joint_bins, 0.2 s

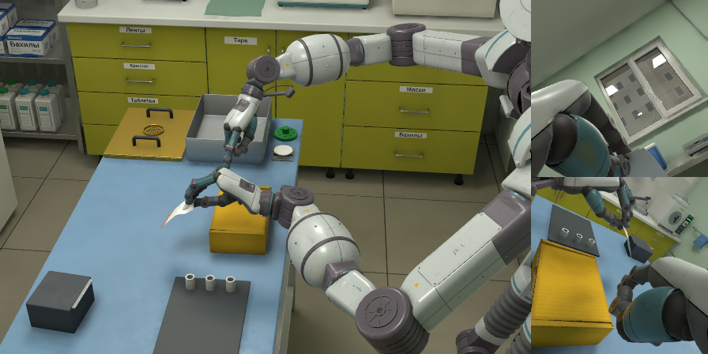R joints 78 57 -68 86 -73 51 134, 766 -286 137, 10 15 -98, 49 86 18, 0, tips 44 96 117, 40 136 149, 7 50 80. L joints 66 31 -74 101 -41 -64 95, 832 5 187, 87 -5 -50, -50 -1 -87, 0, tips 21 -50 153, 30 -64 155, 6 -68 154. Torso joints 534. Base. Camera 511 1496 1247, 8 -83 -55, -100 -10 0

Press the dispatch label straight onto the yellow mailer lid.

128 128 128 128 128 128 128 0 128 128 128 128 128 128 128 128 128 122 117 124 135 122 110 122 0 128 128 128 128 128 128 128 128 128 128 128 128 128
